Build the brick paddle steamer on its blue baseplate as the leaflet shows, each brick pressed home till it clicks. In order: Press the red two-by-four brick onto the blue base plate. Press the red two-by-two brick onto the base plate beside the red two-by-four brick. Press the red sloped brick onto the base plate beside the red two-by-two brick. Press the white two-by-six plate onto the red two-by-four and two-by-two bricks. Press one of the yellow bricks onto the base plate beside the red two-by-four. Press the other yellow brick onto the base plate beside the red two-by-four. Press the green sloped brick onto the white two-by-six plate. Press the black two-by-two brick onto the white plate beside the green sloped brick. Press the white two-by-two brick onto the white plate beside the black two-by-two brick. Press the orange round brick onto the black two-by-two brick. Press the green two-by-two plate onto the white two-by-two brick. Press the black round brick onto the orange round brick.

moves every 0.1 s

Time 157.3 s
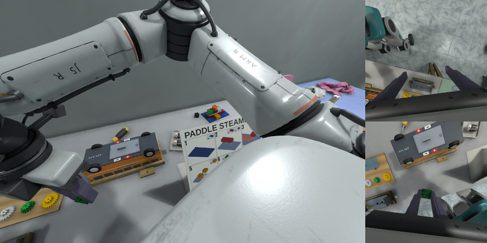C543 R440587278499600500599501484030e499509320 L387560192500600500426500433128e420505126 E458543

R535492540500507499500
R535499540500507499500
R535503541500508499500
R535506541500508499500
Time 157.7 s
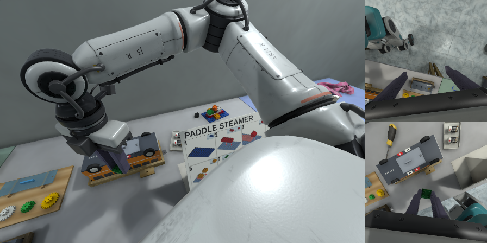C543 R456587296499600499596501473030e518508332 L387560192500600500426500433128e420505126 E458543

R535507541501507499500
R535507541501507499500
R535506540500508499500
R535506540500508499500
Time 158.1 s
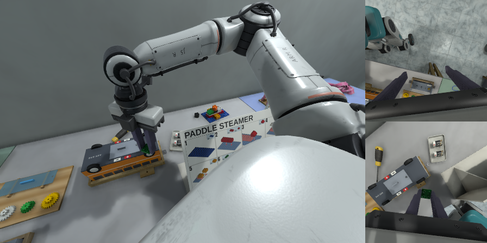C543 R471590314499600499592500462030e539512339 L387560192500600500426500433128e420505126 E458543

R535506541501507499500e545508504
R534506541501507500500e544509501
R534506540500508500500e542512499
R535507541500508499500e540514497
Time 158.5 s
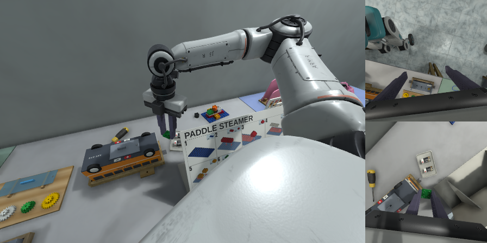C543 R487593332499600499587500451030e560517340 L387560192500600500426500433128e420505126 E458543

R535507541501507499500e536514495
R535506540501507499500e534513493
R535506540501508499500e531512492
R535506541501508500500e528512491
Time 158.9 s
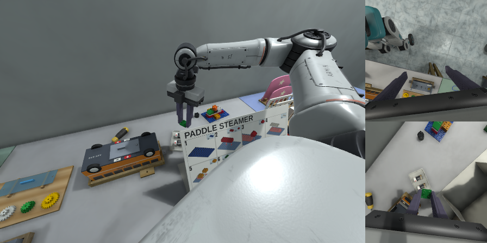C543 R501595348500600500582500443030e575523337 L387560192500600500426500433128e420505126 E458543

R535506541500507500500
R535506541500507499500
R534507540501508499500
R534507540501508500500
